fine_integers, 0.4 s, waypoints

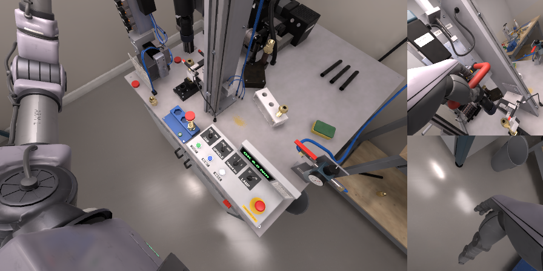R 7 -414 590, -67 -19 -71, 73 -5 -68, 96, tips 15 -12 123, 26 106 124, 5 106 125, -16 106 122, -40 102 103. L 528 506 1351, 30 -26 -92, -68 61 -40, 0, tips 18 -51 120, 22 -62 123, 5 -40 120, -12 -45 58, -28 -40 51. Base. Head 40 68. Camera 204 36 1635, 29 24 -93, 64 -77 0
748,-41435,58985,-18217,-18658,9250,9600,1503,-1212,12304,2593,10551,12441,500,10641,12529,-1611,10628,12171,-3974,10209,10315,52822,50555,135086,-11943,26684,-5528,0,1780,-5054,11998,2183,-6177,12292,500,-3956,11953,-1190,-4466,5761,-2771,-3994,5060,0,0,0,6926,11895

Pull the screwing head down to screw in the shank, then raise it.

741,-41352,58876,-18214,-18659,9245,9600,1499,-1201,12307,2592,10539,12445,500,10631,12533,-1610,10615,12175,-3972,10200,10320,52690,50565,136889,-11677,26800,-5510,27,2029,-7476,10546,2084,-5288,12006,500,-3304,11501,-1188,-4333,5590,-2740,-3961,5073,26,-23,-2,6898,11886
